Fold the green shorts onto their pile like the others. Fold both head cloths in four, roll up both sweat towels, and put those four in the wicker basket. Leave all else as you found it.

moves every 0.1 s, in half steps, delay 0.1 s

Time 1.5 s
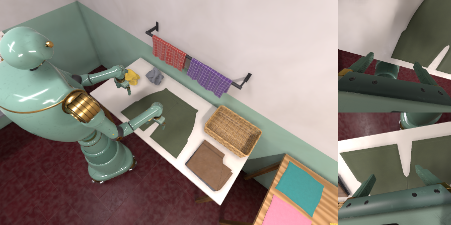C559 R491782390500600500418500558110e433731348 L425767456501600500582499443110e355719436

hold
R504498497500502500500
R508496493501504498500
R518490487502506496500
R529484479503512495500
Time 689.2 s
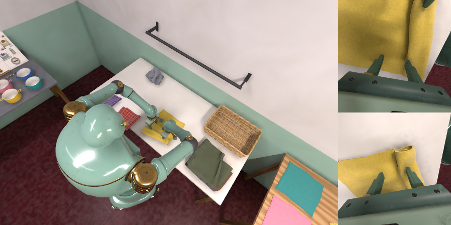C559 R510814381492599506436500423060e540714327 L486813403508599494435500424058e426713422

L500500500
R498504499
R498508499
R500510500
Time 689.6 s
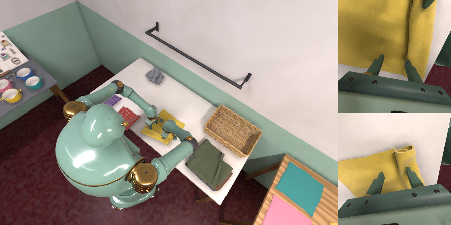C559 R510815381492599506436500423060e539715327 L486813403508599493436500424058e426713422

R500510500
hold
hold
hold
R501504498
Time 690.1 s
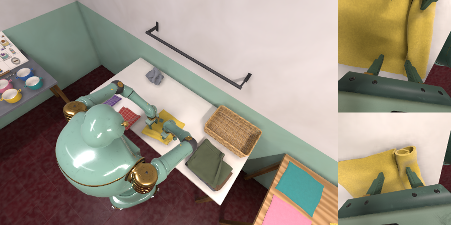C559 R510817381492599506436500423060e539716327 L486813403508599493436500424058e426713422

hold
R500504500
hold
hold
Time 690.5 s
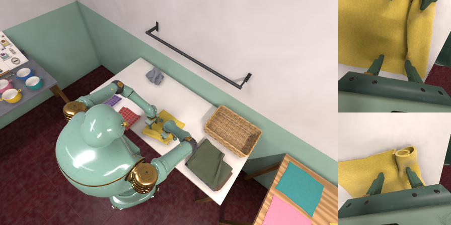C559 R510817381492599506436499423060e539716327 L486813403508599493436500424058e426713422

hold
R501504498
R501506498
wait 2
R497504496
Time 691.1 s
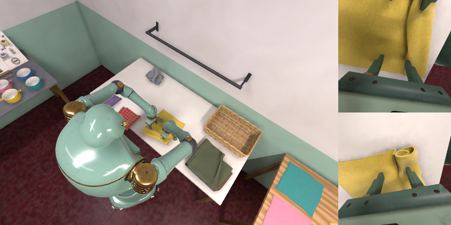C559 R510817381492599506436499423060e538717327 L486813403508599493436500424058e426713422

R496504496
R493504492
R490504488
R489504486
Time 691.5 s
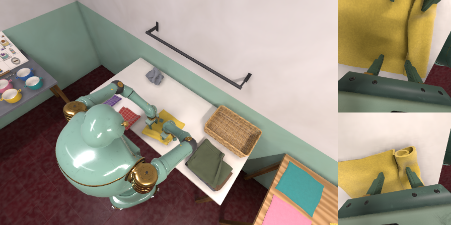C559 R509818380492599506436500423059e539716326 L486813403508599493436500424058e426713422

R489502486
R489502486e502494501
R488504485
R488504485
